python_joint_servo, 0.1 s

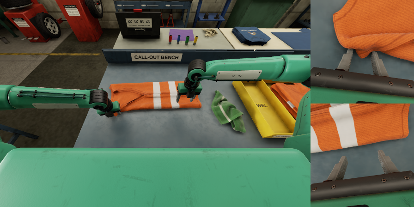R joints 96 44 -107 120 -93 76 -107, 481 -170 904, 0 1 -100, 5 -100 -1, 70. L joints 88 58 -116 131 59 -68 95, 433 253 818, 17 1 -98, 25 -97 3, 42. Torso joints 616. Base. Head 0 56. Camera 126 1 1395, 56 0 -83, 0 -100 0
right.servo_j([1.669, 0.776, -1.869, 2.101, -1.630, 1.325, -1.869])
right.gripper.move(0.070)
left.servo_j([1.532, 1.019, -2.032, 2.285, 1.027, -1.195, 1.654])
left.gripper.move(0.042)
torso.move(0.616)
base.move(0.000, 0.000, 0.000)
head.move(0.001, 0.978)

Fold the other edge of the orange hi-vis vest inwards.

left.servo_j([1.530, 1.015, -2.031, 2.281, 1.028, -1.194, 1.654])
left.gripper.move(0.032)
